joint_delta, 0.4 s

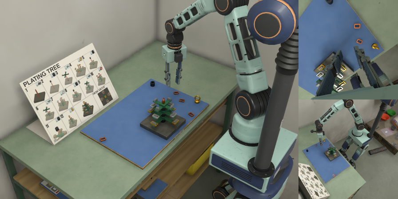R joints 26 28 8 104 -5 48 12, 483 -157 144, 0 1 -100, -46 -89 0, 38. Torso joints 378. Base. Camera -315 1052 1156, 48 -62 -61, -79 -61 0

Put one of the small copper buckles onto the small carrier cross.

R518613453414516467557500 B500500500
